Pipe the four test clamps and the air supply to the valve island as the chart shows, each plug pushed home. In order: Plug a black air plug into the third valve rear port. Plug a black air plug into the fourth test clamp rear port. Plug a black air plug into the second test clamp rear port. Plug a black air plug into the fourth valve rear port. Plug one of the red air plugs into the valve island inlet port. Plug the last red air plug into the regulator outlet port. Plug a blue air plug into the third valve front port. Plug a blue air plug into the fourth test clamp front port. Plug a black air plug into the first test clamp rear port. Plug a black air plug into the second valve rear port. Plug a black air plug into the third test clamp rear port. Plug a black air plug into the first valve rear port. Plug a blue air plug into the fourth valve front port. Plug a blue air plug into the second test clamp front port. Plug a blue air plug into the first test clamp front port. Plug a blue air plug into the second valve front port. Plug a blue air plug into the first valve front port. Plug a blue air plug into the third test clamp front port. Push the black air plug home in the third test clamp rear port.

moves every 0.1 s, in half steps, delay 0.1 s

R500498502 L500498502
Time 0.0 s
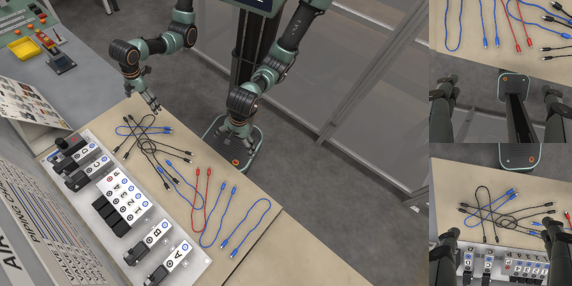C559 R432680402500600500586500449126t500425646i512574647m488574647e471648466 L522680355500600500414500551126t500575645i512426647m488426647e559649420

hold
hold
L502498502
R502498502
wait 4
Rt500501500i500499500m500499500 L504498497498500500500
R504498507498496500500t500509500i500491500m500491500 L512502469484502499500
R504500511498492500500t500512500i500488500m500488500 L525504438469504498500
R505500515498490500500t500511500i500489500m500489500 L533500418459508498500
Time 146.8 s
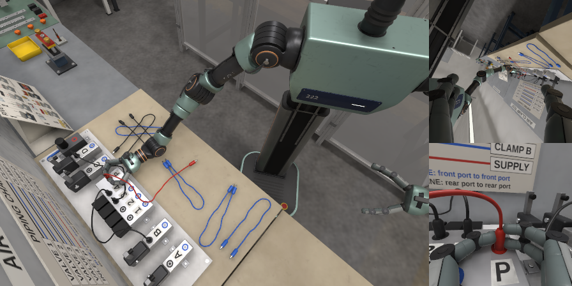C559 R396719335422503438438489578009t500486628i512512630m488512629e490665406 L632677312416534543470536412126t500575645i512426647m488426647e719656356

Rt500492502i500509501m500509501
Rt500495500i500504500m500503500
Rt500497500i500501500
Ri500499500
hold
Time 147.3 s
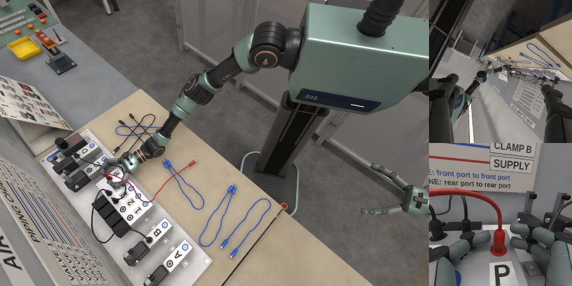C559 R395720335422504438438490577027t500477630i512521630m488521631e490665406 L632677312416535543470536412126t500575645i512426647m488426647e719656356

hold
R517506515501502504500
R534506530t500501500
R551496543501502504500
R564484555
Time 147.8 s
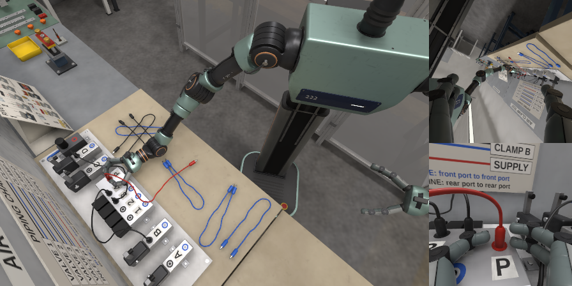C559 R398720336421503438438490578026t500477630i512520630m488520631e491665409 L632677311416534543470536412126t500575645i512426647m488426647e719656356

R573470561t500501499
R572460557498498502500
R568462544498496498500t500501500
R564470526499494494500
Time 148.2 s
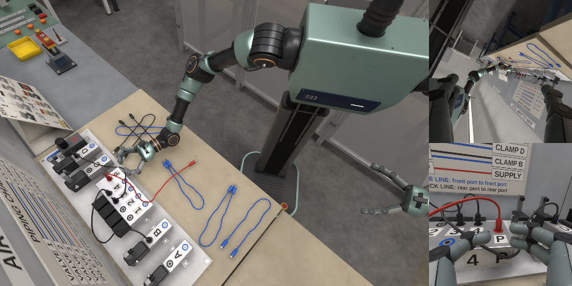C559 R412715348421503439439489578025t500478629i512520630m488520631e491656428 L632677312417535543470536412126t500575645i512426647m488426647e719656356

R553488490497486486500
R546504456494478479500
R547512436495474473500
R554514430498470468500
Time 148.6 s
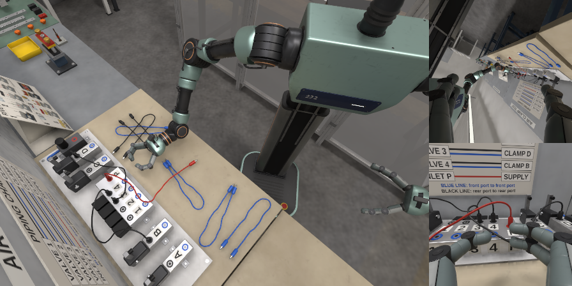C559 R424712347428509431431497572025t500479630i512520630m488520631e488647434 L632677312416534543470536412126t500575645i512426647m488426647e719656356

R564512430504466467500
R568510434508464466500
R574508439512462467500
R578508442516462468500
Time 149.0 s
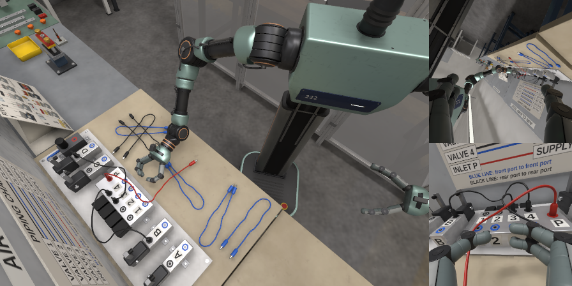C559 R437715332449524417418514555025t500479630i512520630m488520631e484644433 L632677312416535543470536412126t500575645i512426647m488426647e719656356

R582506449522462469500
R585504455527462470500
R577502469525468473500
R565500477520476478500
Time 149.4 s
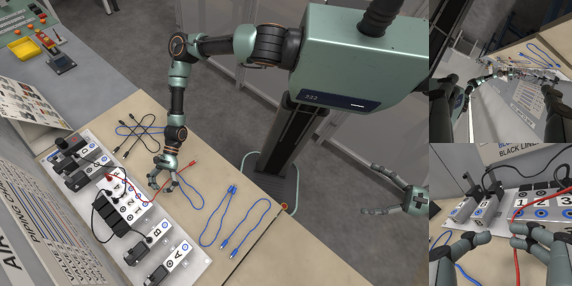C559 R455718321480545413410527535025t500479630i512520630m488520631e476636428 L632677312416535543470536412126t500575645i512426647m488426647e719656356

R562498482519478480500
R573498486524480477500
R586498493529482472500
R590498501531486473500
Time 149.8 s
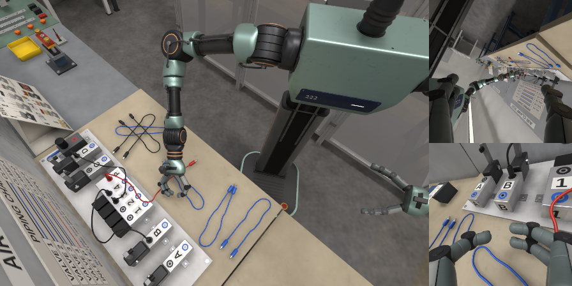C559 R469719317502560420411537525025t500479630i512520630m488520631e472631423 L632677312416535543470536412126t500575645i512426647m488426647e719656356

R579498507533492479500
R570498515533496483500
R571498531540498484500
R575498549550500484500
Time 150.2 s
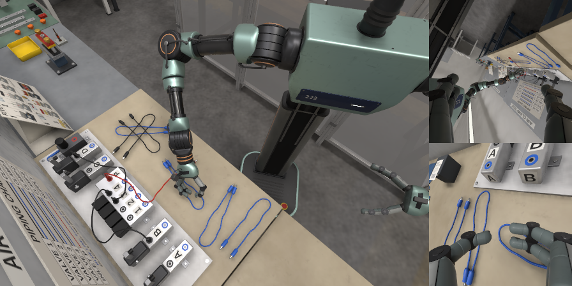C559 R486719318518576437415545529025t500479630i512520630m488520631e470630420 L632677312416535543470536412126t500575645i512426647m488426647e719656356

R565498563555506489500
R549498572556514497500
R527498576556520505500
R508496574551524510500
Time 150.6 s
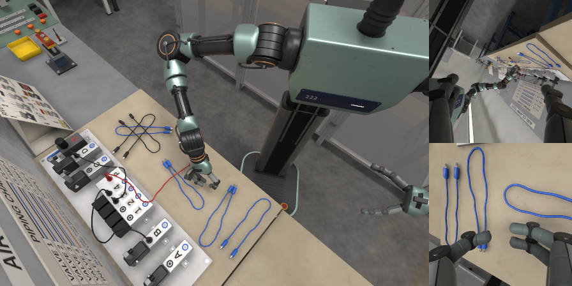C559 R499720331521592468420536549025t500479630i512520630m488520631e470630419 L632677312416535543470536412126t500575645i512426647m488426647e719656356

R495496566543526514500
R485496560538526517500
R483496548530526517500
R483496538523522514500
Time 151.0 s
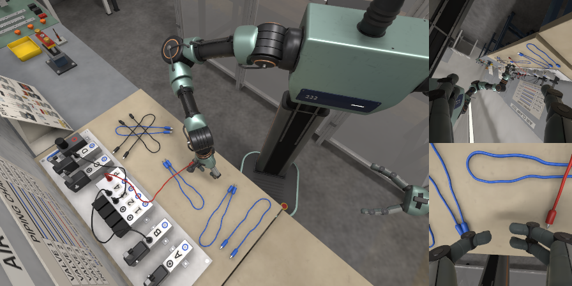C559 R498720345509600496429509570025t500479630i512520630m488520631e473636420 L632677312416535543470536412126t500575645i512426647m488426647e719656356

R489496525514514509500
hold
hold
hold
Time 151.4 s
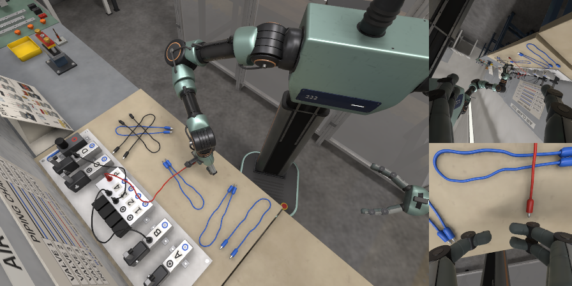C559 R496719350502600506437496578025t500479630i512520630m488520631e474639420 L632677312416535543470536412126t500575645i512426647m488426647e719656356

hold
hold
R500500502
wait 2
R502500502
hold
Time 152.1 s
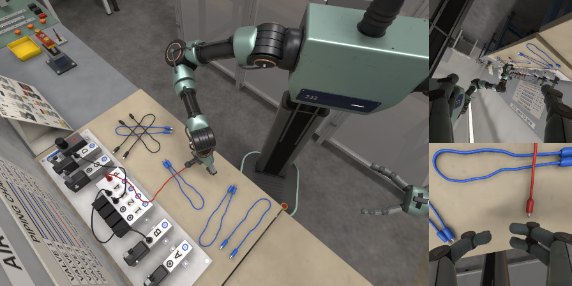C559 R496719350502600507437496578025t500479630i512520630m488520631e475640421 L632677312416535543470536412126t500575645i512426647m488426647e719656356

hold
B496493500
B488480500
B481467501
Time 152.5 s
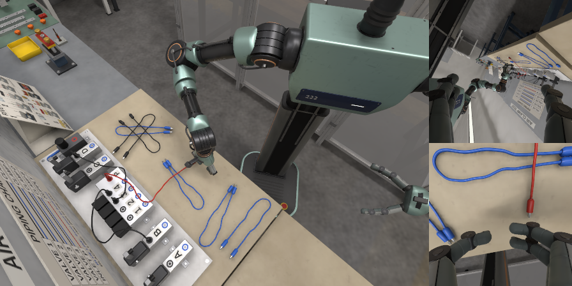C559 R496719351501600507437496578025t500479630i512520630m488520631e474640421 L632678312416534543470536412126t500575645i512426647m488426647e718656357

B479463501
B482468501
B490482500
hold
